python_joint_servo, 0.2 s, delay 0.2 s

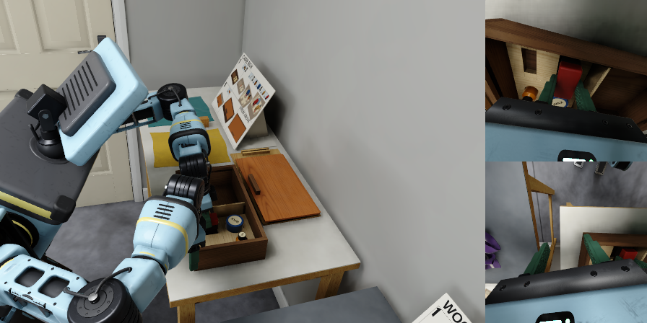R joints 136 35 -89 110 -76 94 -134, 463 -132 146, 1 0 -100, -48 87 0, 66. L joints 135 24 -101 106 88 -82 95, 506 77 71, 19 5 -98, -23 97 1, 35. Torso joints 341. Base. Camera 520 -810 920, 7 81 -58, 100 -4 7
right.servo_j([2.369, 0.620, -1.557, 1.922, -1.335, 1.644, -2.335])
right.gripper.move(0.066)
left.servo_j([2.353, 0.419, -1.771, 1.850, 1.545, -1.437, 1.662])
left.gripper.move(0.035)
torso.move(0.341)
base.move(0.000, 0.000, 0.000)

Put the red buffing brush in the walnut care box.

left.servo_j([2.331, 0.417, -1.779, 1.843, 1.521, -1.418, 1.661])
left.gripper.move(0.025)
